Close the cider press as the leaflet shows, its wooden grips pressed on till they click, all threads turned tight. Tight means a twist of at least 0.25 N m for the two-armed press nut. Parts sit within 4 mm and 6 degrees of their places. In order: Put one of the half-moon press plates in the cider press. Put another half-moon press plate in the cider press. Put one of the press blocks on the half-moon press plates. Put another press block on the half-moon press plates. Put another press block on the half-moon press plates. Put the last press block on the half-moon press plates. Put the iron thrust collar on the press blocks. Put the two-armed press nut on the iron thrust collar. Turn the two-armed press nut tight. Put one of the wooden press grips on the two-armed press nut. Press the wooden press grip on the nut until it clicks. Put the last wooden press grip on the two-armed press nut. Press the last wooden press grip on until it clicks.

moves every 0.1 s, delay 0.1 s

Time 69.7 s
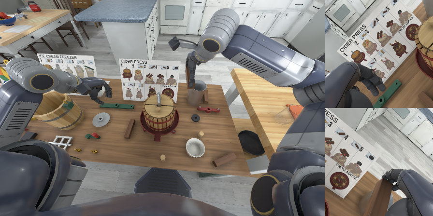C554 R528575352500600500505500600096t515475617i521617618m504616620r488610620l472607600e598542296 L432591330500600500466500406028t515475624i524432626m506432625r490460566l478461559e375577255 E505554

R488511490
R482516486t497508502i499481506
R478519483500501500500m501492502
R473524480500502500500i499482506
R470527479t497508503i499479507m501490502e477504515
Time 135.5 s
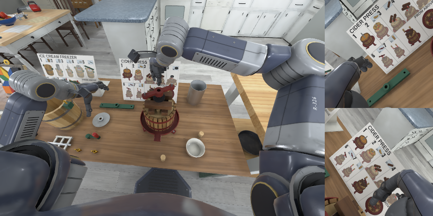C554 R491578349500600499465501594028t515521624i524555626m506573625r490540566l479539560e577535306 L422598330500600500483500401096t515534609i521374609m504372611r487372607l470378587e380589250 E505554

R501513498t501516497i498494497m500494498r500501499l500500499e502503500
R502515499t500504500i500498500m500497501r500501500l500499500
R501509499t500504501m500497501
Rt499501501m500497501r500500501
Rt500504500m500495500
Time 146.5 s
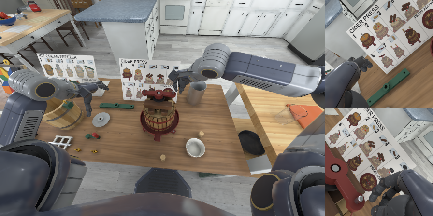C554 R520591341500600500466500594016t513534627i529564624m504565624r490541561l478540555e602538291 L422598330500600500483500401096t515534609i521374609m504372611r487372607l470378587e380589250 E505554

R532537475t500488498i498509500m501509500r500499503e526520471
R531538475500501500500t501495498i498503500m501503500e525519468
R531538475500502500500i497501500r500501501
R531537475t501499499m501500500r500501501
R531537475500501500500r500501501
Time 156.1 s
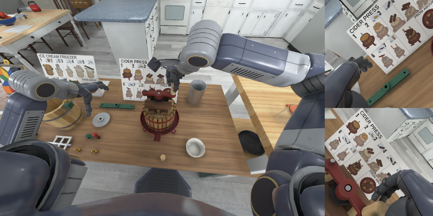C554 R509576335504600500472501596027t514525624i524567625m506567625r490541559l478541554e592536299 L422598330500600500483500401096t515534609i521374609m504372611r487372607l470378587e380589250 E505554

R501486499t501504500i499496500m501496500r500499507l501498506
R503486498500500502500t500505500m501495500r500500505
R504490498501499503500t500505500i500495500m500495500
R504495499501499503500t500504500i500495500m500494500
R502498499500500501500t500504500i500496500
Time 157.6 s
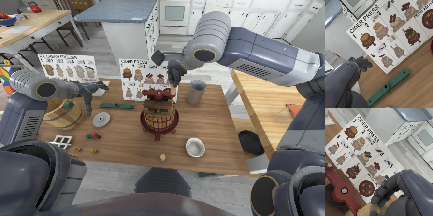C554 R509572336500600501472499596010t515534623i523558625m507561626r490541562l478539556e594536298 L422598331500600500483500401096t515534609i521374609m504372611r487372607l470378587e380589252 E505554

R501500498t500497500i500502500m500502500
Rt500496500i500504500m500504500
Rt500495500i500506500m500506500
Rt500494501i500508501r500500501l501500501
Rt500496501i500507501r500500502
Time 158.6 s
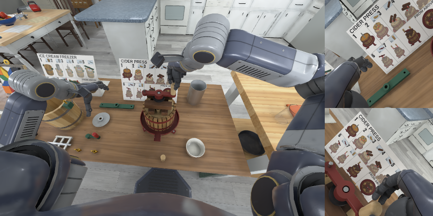C554 R509574335500600500472500596022t515528624i524565626m507565626r490540566l479539559e594536298 L422598330500600500483500401096t515534609i521374609m504372611r487372607l470378587e380589251 E505554

Rt501507498i500497499m499497498
Rt502521492i498491496m499490495r500501498l500500498
Rt504533486i497486494m499485492r500500497l501500497
Rt503525491i498489496m500488495r500500497
R501498499r500500497l501501498
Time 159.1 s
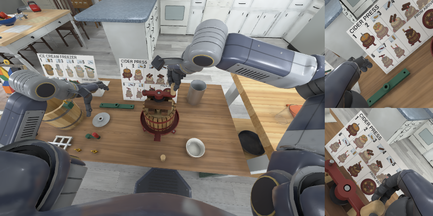C554 R509575335500600500472500596018t515530624i523562625m506564625r490540563l479539557e594536298 L422598330500600500483500401096t515534609i521374609m504372611r487372607l470378587e380589251 E505554

R501497499r500500497l501500498
R501497499r500500497l500500498
Rt503527489i498488495m499487494r500500497l500500498
R501497499t503530487i498487495m499486493l500500498
Rt504532486i497485495m499484493r500501498l500501498
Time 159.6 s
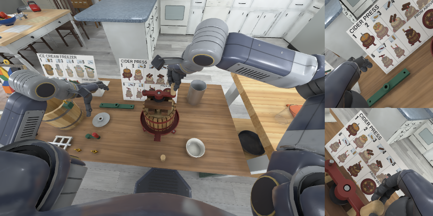C554 R509575335501600500472500596018t515530624i524562625m506564625r490540559l479540553e594536298 L422598330500600500483500401096t515534609i521374609m504372611r487372607l470378587e380589250 E505554

Rt504532486r500501498l500501498
Ri497485494 Lt500498502i501502503m501501501r500502501
Rr499501499l500501499 Lt501492507i502509508m501506505r499520507l500505505
Lt501486511i502515512m502514511r500565500l503538519
Lt498482511i502515511m502516512r502577474l507572503
Rr500502499 Lt501486507i501512507m501515509r503556455l508572468
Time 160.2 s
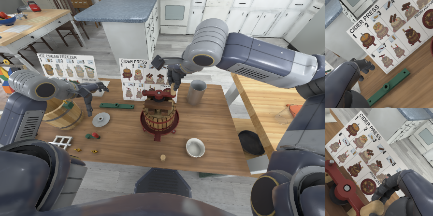C554 R509575335501600500472500596018t515530624i523562625m506564625r490541557l478541551e594536298 L422598330500600500483500401096t515526616i523381617m505379616r487403615l471390598e380589250 E505554

Lt501492503i501508503r502522465l505539455
Lt501497501r501505485l501509472
Ll500500491
Lr500500498l500499497
Rt502523492i499490497m499489496 L502497499500501500500t500490501i500509501m500505500r500500496l501500498
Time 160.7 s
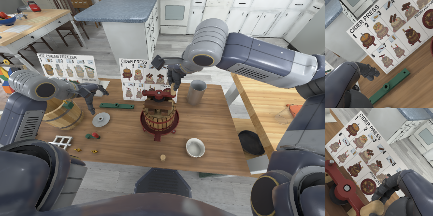C554 R509575335501600500472500596018t515530624i523562625m506564625r490543556l478542551e594536298 L422598330500600500483500401096t515512623i524395624m506394625r490459570l478461562e380589250 E505554

Rt501507498i500497499m500497499 L506486498500503500500t500483501i500517501m500512500
Rt500499500i500501500m500501500 L512477496500507500500t500485501i500515501m500512500e492482513
R501497499t500498500i499502500m500502500 L524478494500512500500t500487500i500513500m500512500e493482517
R501497499t500498500i499504500m500503500 L534483492500516500500t500487500i500512500m500512500e497486522
R501493498t500496500i500505500m500504500 L540490491500518500500t500493500i500505500m500512500e501492524
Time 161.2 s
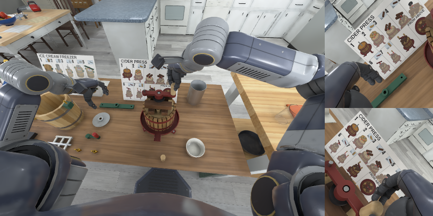C554 R509574335500600500472500596022t515527624i524564625m506565625r490543556l478542551e594536298 L427591329500600500473500404068t515494624i524413625m506408625r490460567l479461560e378583255 E505554

R504489498t500492500i500507500m500507500r500500503l500499501 L541496491500518500500t500495500i500505500m500510500e503495524
R515489497t500494500r500497506l500498505 L542498491500519500500t500497500m501500500r500500499l500500499
R527492495t500497500r500499504l500499504 L542499490500519500500t500489499i499507500m500502499r500500497l500499498
R537499491i500502500r500498505l500499502 L542499490500519500500t500499500i500501500m500503500r500500499l500499500
R542508488r500499505l501498503e534514470 L543499490500519499500t500492499i499505500m500509499r500500499l500500499
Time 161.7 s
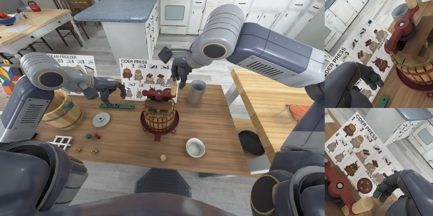C554 R515570335501600500472500596037t515520624i523572625m506573626r490541561l478540555e599536294 L449588325500600500441499419046t515482624i524423625m506418625r490460565l479461559e380580269 E505554

R543517486r500498503l501499503 L543499491500519499500t500505500i500498500m500502500r500500501l500500501
R541523485r500500502l501499502 L541500491500518500500e514493532
R538526485l500500502 L541500491500518500500r500500501e516492532
R537528484 L541500490500519499500e520494532
R537529485l500501501 L540502489500519499500e521497530
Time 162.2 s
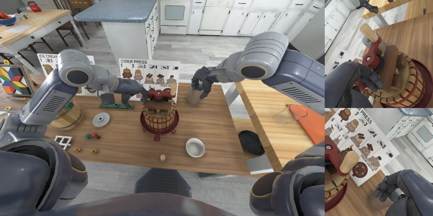C554 R537580328500600500472500596038t515520624i523573625m506573626r490540566l479538558e616548275 L472588320499600500417499445046t515484624i523423625m506423625r490460566l478461559e387577287 E505554

R537528485500500500500 L539505487501519500500
R534525485 L539511484501518500500
R531523487e507523455 L537518480500516499500
R526519489 L530528474500510499500
R519515491 L521536470500505500500
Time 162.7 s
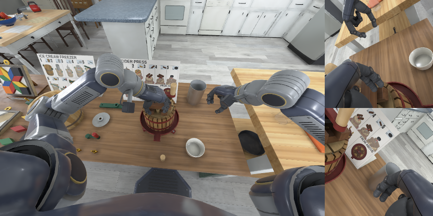C554 R556594321500600500472500596038t515520624i523573625m506573626r490540566l478539559e624564249 L493593313499600500403499476047t515484624i524423625m506423625r490460566l478461559e399577301 E505554

R509508495 L511541469
L503544470e495528480
L498545470e490528473
L496544469e489527469
L497543470e489524468
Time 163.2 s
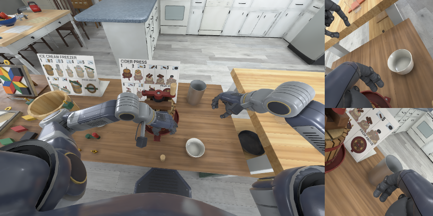C554 R562599319500600500472500596038t515520624i523573625m506573626r490540566l478539559e625568241 L499616297499600500402499481047t515484624i524423625m506423625r490460566l478461559e401591295 E505554

R500499499 L497542471e489519468
L497538474e490513472
L498532478e492508479
L498525482e494505486
L498518487e495503490
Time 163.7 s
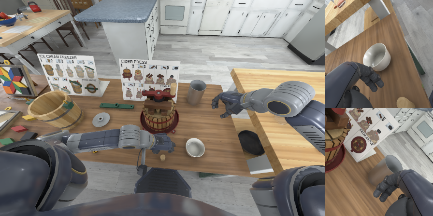C554 R562599319500600500472500596038t515520624i523573625m506573626r490540566l478539559e625568242 L498639282500600500402500480047t515484624i524423625m506423625r490460566l478461559e396601278 E505554

L498510493
hold
hold
hold
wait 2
R498499499 L499500500
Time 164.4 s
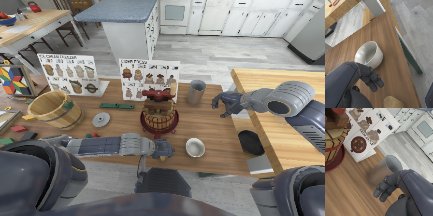C554 R562599319500600500472500596038t515520624i523573625m506573626r490540566l478539559e625568242 L498643280499600500402499480047t515484624i524423625m506423625r490460566l478461559e395601277 E505554

hold
hold
L500502499
L500512499500500499500
L500521499t500496500i500504500m500503500
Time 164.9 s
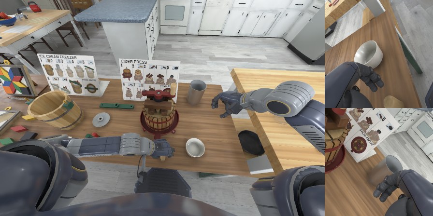C554 R561599319500600500472500596038t515520624i523573625m506573626r490540566l478539559e625567242 L498644280500600500402500480047t515484624i524423625m506423625r490460566l478461559e395601277 E505554

L500522499t500495500i500505500m500504500
L500518499i500505500m500504500
L499510499t500496500i500505500m500504500
Lt500497500i500505500m500504500
Lt500497500i500505500m500504500
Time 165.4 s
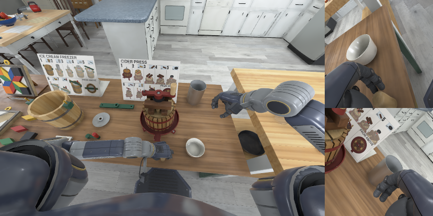C554 R561599319500600500472500596038t515520624i523573625m506573626r490540566l478539559e625567242 L498653280500600500402500480033t515478624i523431625m506429625r490460566l478461559e394601275 E505554

Lt500497500i500505500m500504500
Lt499497500i500505500m500504500
Lt499497500i500505500m500504500
Lt500496500i500505500m500504500
Lt500496500i500505500m500504500
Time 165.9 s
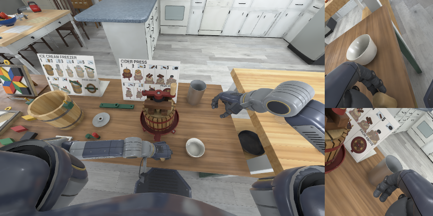C554 R561599319500600500472500596038t515520624i523573625m506573626r490540566l478539559e625567242 L498653280500600500402500480024t515475624i524437626m506435625r490460566l478461559e394601275 E505554

Lt500501500i500500499m500504500
Li500499499m500504500
L500498500t501494499i499504499m500501500
L500490500t502484496i499509498m500503498r500500498l501500498
L500480501r500500497
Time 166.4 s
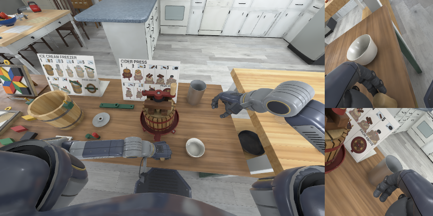C554 R561599319500600500472500596038t515520624i523573625m506573626r490540566l478539559e625567242 L498652280500600500402500480021t515475624i524439625m506438625r490460566l478461559e394601275 E505554

L500470505t501484496i499509497m500506497r500500497l501500497
L501463510t501484496i498510497r500500497
L501457515r500500497l501500498
L501453519t503481495i498511497m499508497r500500497l500500498
L501452522t503479494i498512496m499509496r500500497l500500498
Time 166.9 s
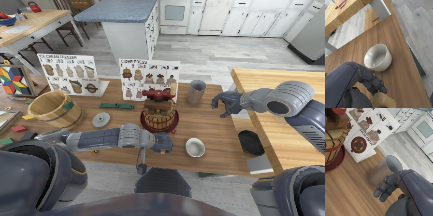C554 R561599319500600500472500596038t515520624i523573625m506573626r490540566l478539559e625567242 L499633286500600500402500480019t514473624i524439625m506438625r490460561l479460555e396599281 E505554

L502452524t504477493i497513496l500500498
L503452525m500509496r500499497l500499498
L502452525500498500500i497513495l500499498
L502452525500492500500t503478493
L501452525500487500500
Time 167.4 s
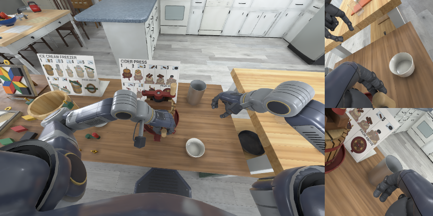C554 R561599319500600500472500596038t515520624i523573625m506573626r490540566l478539559e625567242 L500604300500600500403500476019t514472624i524439626m506438625r490459557l478459552e404586301 E505554

L500452526500483500500r500499499l500499499e509462525
L497453528501482500500
L492456530501481500500
L486459531500481500500r499498499
L479464533500481500500
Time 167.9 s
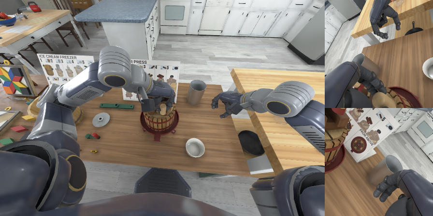C554 R561599319500600500472500596038t515520624i523573625m506573626r490540566l478539559e625568242 L497580316500600500416500445019t514472624i524439626m506438625r490458556l478458551e407567310 E505554

L473469534500482500500
L468475534500483500500e483484491
L467481532500485500500e482489489
L470490527500489501500e484495489
L475499522500494501500e488502490
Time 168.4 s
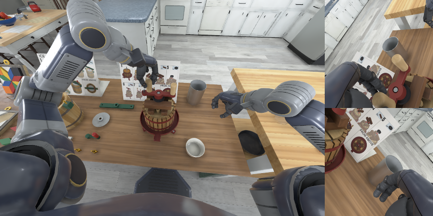C554 R561598319500600500472500596038t515520624i523573625m506573626r490540566l478539559e625567242 L482568333501600500434500425019t514472624i524439626m506438625r490457556l478458551e401560307 E505554

R500500499 L484507514e493510493
L492511506501499500500e496512495
L497507501
L500502499
hold
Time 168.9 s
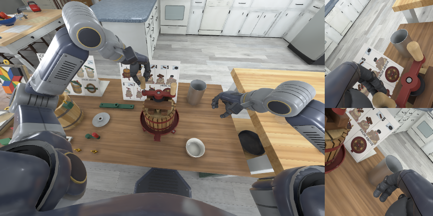C554 R561598319500600500472500596038t515520624i523573625m506573626r490540566l478539559e625567242 L476571338500600500438500422019t514472624i524439626m506438625r490457556l478458551e397563303 E505554

hold
hold
hold
L499500499497500497500
L498501498494500495500
L498501499495500496500
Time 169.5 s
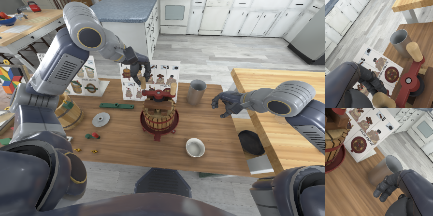C554 R561598319500600500472500596038t515520624i523573625m506573626r490540566l478539559e625567242 L477571338502600498437500422019t514472624i524439626m506438625r490457556l478458551e397564303 E505554

hold
hold
hold
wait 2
L500500498
hold
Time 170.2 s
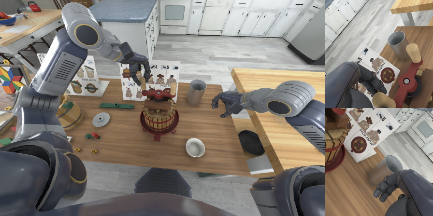C554 R561598319500600500472500596038t515520624i523573625m506573626r490540566l478539559e625567242 L477571338505600494437498422019t514472624i524439626m506438625r490457556l478458551e396566303 E505554

hold
Li498514495m500508497
hold
hold
hold
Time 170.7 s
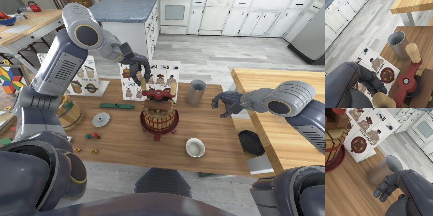C554 R561598319500600500472500596038t515520624i523573625m506573626r490540566l478539559e625567242 L477571338505600494437498422019t514472624i524440626m506438625r490457556l478458551e396566303 E505554

L499500499
L499503499
L500506499
L500506499
L500504499
L499502499
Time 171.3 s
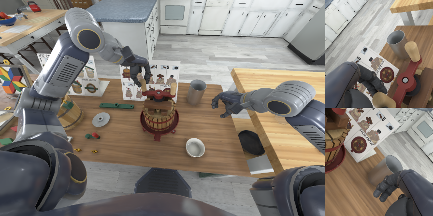C554 R561598319500600500472500596038t515520624i523573625m506573626r490540566l478539559e625567242 L477574338505600494437498422018t514472624i524440626m506438625r490457556l478458551e396567302 E505554

hold
Lt505478493i497515494
hold
L500500499
L500503499t504479494i497514495m500507498
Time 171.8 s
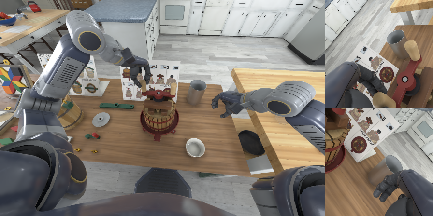C554 R561598319500600500472500596038t515520624i523573625m506573626r490540566l478539559e625567242 L477574338505600494437499422018t515473624i524440625m506438625r490457556l478458551e396568302 E505554

L500507499t502484496i498510496m500505498
Lt501495499i499504499m500502499
Lt500501500i500499500m500499500
Lt500502500i500498500m500498500
Lt500502500i500497500m500496500
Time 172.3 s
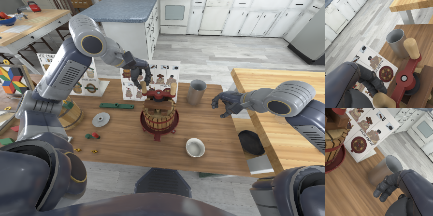C554 R561598319500600500472500596038t515520624i523573625m506573626r490540566l478539559e625567242 L477576338505600494437499422021t515474625i524439626m506438625r490457556l478458551e396569301 E505554

Lt500502500i500497500
hold
L499500498t500499500i500496500m500499500r500502504l501502504
L499499498t500498500m500499500l500501503
L500493499i499498500r500502506l501502505
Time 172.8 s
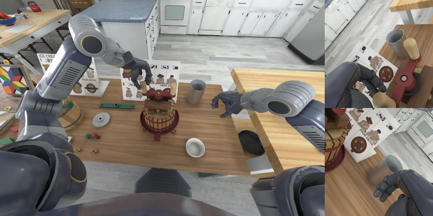C554 R561598319500600500472500596038t515520624i523573625m506573626r490540566l478539559e625567242 L477576338505600494437499422027t515477625i524434626m506434625r490457557l478459552e396569301 E505554

L500486499500500501500t500495500i499506500m500503501r500501507l501501506
L499486499503500503500t500494500m500504501
L499490499506501505500t500494500i500506500m500505500
L499495498505501504500t500495500i500505500m500506500
Lt500495500
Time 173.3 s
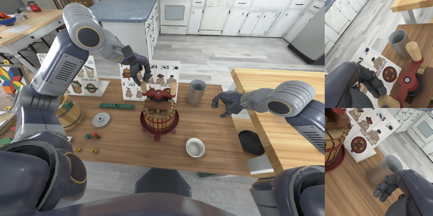C554 R561598319500600500472500596038t515520624i523573625m506573626r490540566l478539559e625567242 L476571338501600498437499422017t515470625i524439626m506437626r490460566l479461559e397564303 E505554

L499502499t501487496i499508497m500507497r500500499l500500499
L500505499t502480493i498511496m499510495r500500497l500500497e498500498
L500508499l501500497
L499511499r500500497
L499513499t502486495i499507498m500508497r500500497l501499498
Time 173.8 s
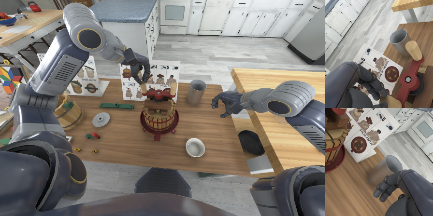C554 R561598319500600500472500596038t515520624i523573625m506573626r490540566l478539559e625567242 L476571338500600500437500422007t515464624i523444625m506441625r490460563l479461557e396563303 E505554

L499515499t502489496i499505498m500506497l501500498
Lt502492498i499504499m500505498r500500497l500500498
L499514499t502493498l500500498
L499508499t501496499i500501499m501503499r500499500l500499500
L499502499t501502501i500497500m501499500r500500502l500500502
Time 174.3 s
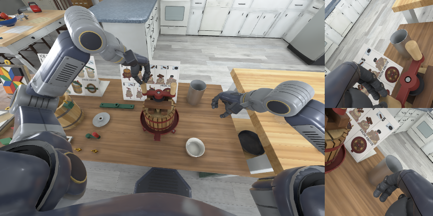C554 R561598319500600500472500596038t515520624i523573625m506573626r490540566l478539559e625568243 L476572339500600501437501422007t514464623i523444625m505440625r490460559l479460554e396564304 E505554

L499501499t501509501i500490500m501493500r500500506l500501505
Lt500511501i500489500m500492500
Lt500512501m500494500r500500504l500500503
hold
Lt500501500
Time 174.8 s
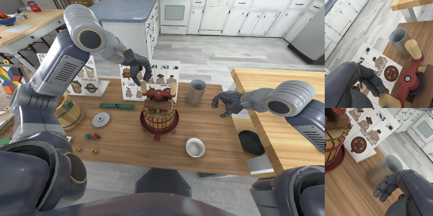C554 R561598319500600500472500596038t515520624i523573625m506573626r490540566l478539559e625567242 L476572338499600500437499422028t515475624i523432625m506432625r490460566l478461559e396564303 E505554

Lt500498500
L500503499i500501500
L500507499t500496500i500503500m500504500
L499508499t500495500m500505500
L499507499t500495500i500503500m500505500
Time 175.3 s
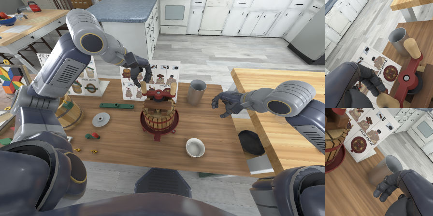C554 R561598319500600500472500596038t515520624i523573625m506573626r490540566l478539559e625567242 L476574338500600500437500422024t515473624i523434625m506434625r490460566l478461559e396565302 E505554

Lt500501500i500503500m500504500
Li500504501m500500499
Lt501491498i500502500m500504499
Lt502475492i499508497m499510496r500500497l501500498
L499498499t504465486i498513494m499515493
